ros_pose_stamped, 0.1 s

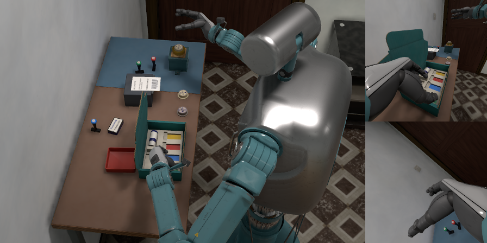R 504 -322 1174, 93 37 5, 37 -92 -14, 96, tips 15 -12 123, 21 106 124, 4 106 125. L 338 129 967, -21 -60 -77, -89 44 -10, 32, tips 15 -14 125, 15 -79 126, 7 -43 74. Base. Camera -39 905 2213, 25 -58 -77, -92 -39 0
right_pose: {position: {x: 0.5042, y: -0.3218, z: 1.1744}, orientation: {x: -0.684, y: -0.083, z: -0.700, w: 0.186}}
right_gripper: {position: 0.0960}
right_thumb: {thumb_x: 0.0150, thumb_y: -0.0120, thumb_z: 0.1231}
right_index: {index_x: 0.0212, index_y: 0.1056, index_z: 0.1243}
right_middle: {middle_x: 0.0040, middle_y: 0.1063, middle_z: 0.1253}
left_pose: {position: {x: 0.3379, y: 0.1287, z: 0.9672}, orientation: {x: 0.485, y: -0.807, z: 0.215, w: 0.259}}
left_gripper: {position: 0.0317}
left_thumb: {thumb_x: 0.0152, thumb_y: -0.0144, thumb_z: 0.1246}
left_index: {index_x: 0.0154, index_y: -0.0791, index_z: 0.1257}
left_middle: {middle_x: 0.0066, middle_y: -0.0432, middle_z: 0.0744}
base: {forward: 0.0000, left: 0.0000, turn_left: 0.000}

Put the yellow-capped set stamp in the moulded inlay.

left_pose: {position: {x: 0.3237, y: 0.1682, z: 0.9606}, orientation: {x: 0.455, y: -0.817, z: 0.191, w: 0.300}}
left_gripper: {position: 0.0316}
left_thumb: {thumb_x: 0.0153, thumb_y: -0.0146, thumb_z: 0.1245}
left_index: {index_x: 0.0154, index_y: -0.0793, index_z: 0.1257}
left_middle: {middle_x: 0.0065, middle_y: -0.0429, middle_z: 0.0738}
base: {forward: -0.0001, left: -0.0003, turn_left: 0.000}
